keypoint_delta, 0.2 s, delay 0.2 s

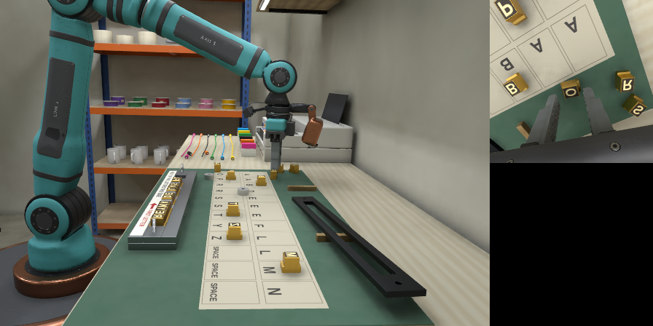R 89 210 931, 0 100 0, 21 0 98, 32. Camera 263, 1 22 98, 100 -3 0

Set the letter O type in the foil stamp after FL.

R500519500500501500500501501
